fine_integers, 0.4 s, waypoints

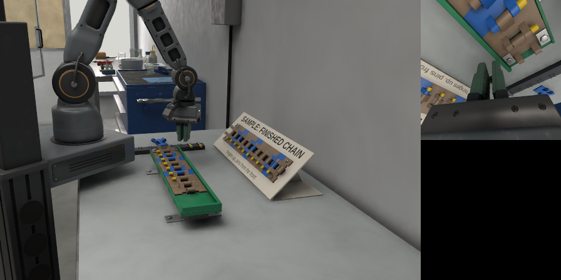R 317 -179 106, 0 1 -100, -43 90 1, 8. Base. Camera -567 -982 459, 75 59 -29, 62 -78 2
31651,-17924,10630,-6898,30644,92,845,0,0,0

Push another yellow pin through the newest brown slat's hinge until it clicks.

24561,-24241,10749,-2223,31330,20,47,4,0,5
